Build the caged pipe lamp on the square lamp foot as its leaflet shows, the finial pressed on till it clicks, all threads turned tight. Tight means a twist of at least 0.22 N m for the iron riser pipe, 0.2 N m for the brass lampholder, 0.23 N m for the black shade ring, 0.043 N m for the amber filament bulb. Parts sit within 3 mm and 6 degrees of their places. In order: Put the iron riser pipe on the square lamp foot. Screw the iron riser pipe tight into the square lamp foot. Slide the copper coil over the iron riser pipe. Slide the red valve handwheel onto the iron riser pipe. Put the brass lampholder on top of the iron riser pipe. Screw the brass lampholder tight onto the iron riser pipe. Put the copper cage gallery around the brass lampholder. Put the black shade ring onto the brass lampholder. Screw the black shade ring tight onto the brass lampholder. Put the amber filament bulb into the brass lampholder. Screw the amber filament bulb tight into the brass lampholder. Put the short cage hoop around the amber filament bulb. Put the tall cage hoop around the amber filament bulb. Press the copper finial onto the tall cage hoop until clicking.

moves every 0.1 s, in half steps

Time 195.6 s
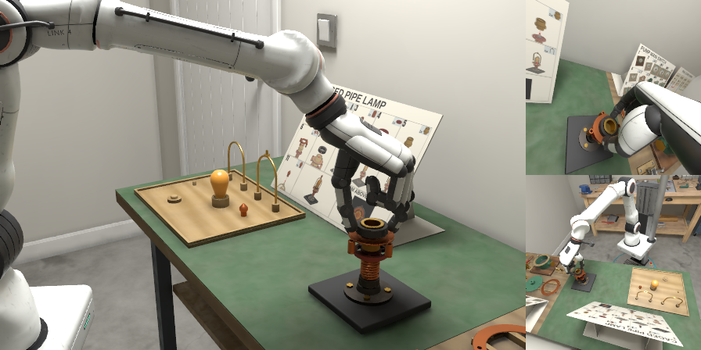C520 R548602463500600500600500490028t520533678i522600678m509564599r486558589l470557580e411521456

Rt502496499i499505500
Rt499496499i503505500
Rt490499500i511502500
Rt479505500i520495500
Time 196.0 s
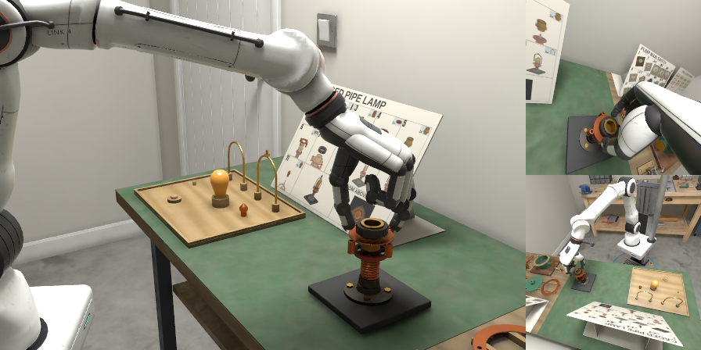C520 R548601463500600500600500490034t518529677i526605678m509564599r486558589l470557580e411521456

Rt475511500i523489500
Rt482513499i517487500
Rt494512499i506489499
Rt504512500i497489499
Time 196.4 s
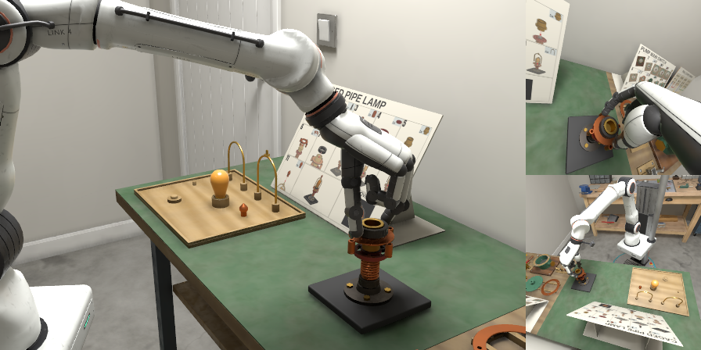C520 R548601463500600500600500490014t493542677i549592678m509564599r486558589l470557580e411521456

Rt508511500i493489498
Rt509506501i494493499
Rt510505500i494494498
Rt511503500i492496498
